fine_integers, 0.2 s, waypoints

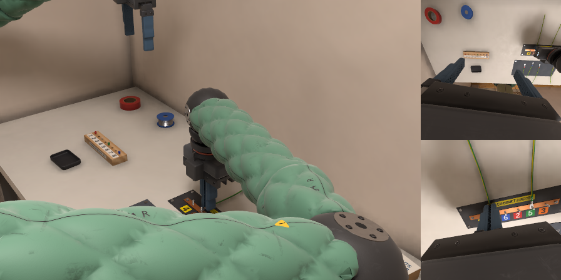R 703 182 818, 0 0 -100, 19 -98 0, 3. L 665 443 1100, 0 0 -100, 0 -100 0, 110. Camera 335 -536 1419, 40 77 -49, 89 -46 0
70297,18214,81753,31241,2967,-17,326,66534,44264,109988,31406,-15,-43,11000

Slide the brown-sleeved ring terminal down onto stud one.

70271,18248,81429,31242,2965,13,0,66542,44248,109990,31415,-13,-25,11000
